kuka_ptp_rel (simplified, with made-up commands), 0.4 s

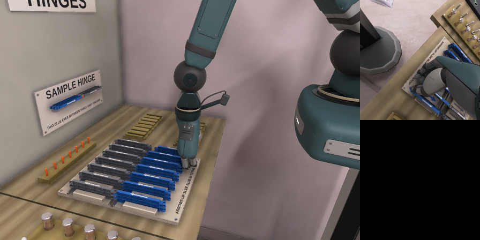R joints -21 36 128 17 -76, 391 98 47, 8 -60 -80, -10 79 -60, 17, tips 15 31 124, 24 63 125, 6 63 125. Torso joints 635. Base. Camera 215 647 414, 34 -85 -41, -92 -39 4

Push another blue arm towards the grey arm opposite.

PTP_REL {A1 0.19, A2 0.50, A3 -1.12, A4 0.66, A5 -0.19}
GRIP(17.4)
